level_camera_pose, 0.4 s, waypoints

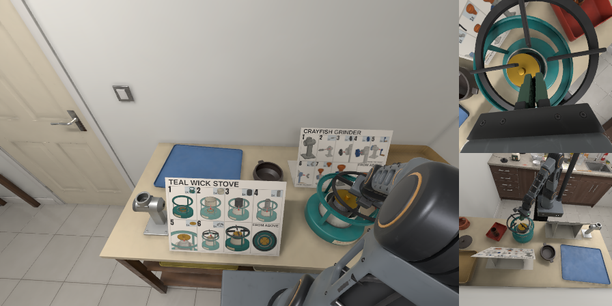R 452 520 338, 34 88 33, 71 -1 -70, 6. Base. Head 2 43. Camera 751, 0 68 73, 100 0 0
R613630334534588533571499430006 B500500500 E500500

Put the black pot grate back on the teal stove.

R604633337533588534573500431000
